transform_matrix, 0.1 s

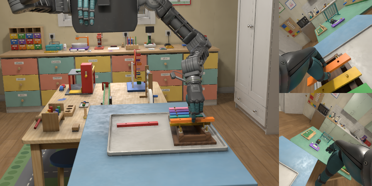R 625 -28 498, 0 0 -100, 100 0 0, 96, tips 15 -12 123, 21 106 124, 4 106 125, -13 107 122. L 529 355 96, 0 0 -100, -100 0 0, 11, tips 15 -28 124, 15 -64 126, 7 -45 63, -10 -42 56. Camera 1924 67 555, -97 5 -24, 6 100 -2
right matrix: 0.000 1.000 0.000 0.625 1.000 0.000 0.000 -0.028 0.000 0.000 -1.000 0.498; gripper: 0.096; thumb: 0.015 -0.012 0.123; index: 0.021 0.106 0.124; middle: 0.004 0.106 0.125; ring: -0.013 0.107 0.122
left matrix: 0.001 -1.000 0.001 0.529 -1.000 -0.001 0.000 0.355 0.000 -0.001 -1.000 0.096; gripper: 0.011; thumb: 0.015 -0.028 0.124; index: 0.015 -0.064 0.126; middle: 0.007 -0.045 0.063; ring: -0.010 -0.042 0.056

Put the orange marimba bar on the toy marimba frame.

left matrix: -0.008 -1.000 0.001 0.530 -1.000 0.008 0.000 0.354 0.000 -0.001 -1.000 0.091; gripper: 0.000; thumb: 0.015 -0.040 0.121; index: 0.017 -0.052 0.122; ring: -0.010 -0.043 0.056
